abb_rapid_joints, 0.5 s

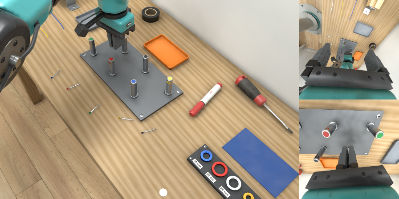R joints -32 75 51 -19 67 29, 730 168 71, 0 0 -100, -23 97 0, 4. L joints -2 32 79 -22 72 -71, 674 358 296, 0 1 -100, 99 17 0, 94. Camera 408 -373 645, 38 45 -81, 79 -61 2
T_ROB_R: MoveAbsJ [-32.5,74.8,51.2,-18.5,66.5,28.6], vmax, fine, tool0;
T_ROB_R: g_MoveTo 4.5;
T_ROB_L: MoveAbsJ [-1.9,31.9,78.6,-21.5,71.7,-71.3], vmax, fine, tool0;
T_ROB_L: g_MoveTo 94.0;

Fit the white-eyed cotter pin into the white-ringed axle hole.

T_ROB_R: MoveAbsJ [-32.3,75.7,49.2,-18.6,67.5,28.1], vmax, fine, tool0;
T_ROB_R: g_MoveTo 23.5;
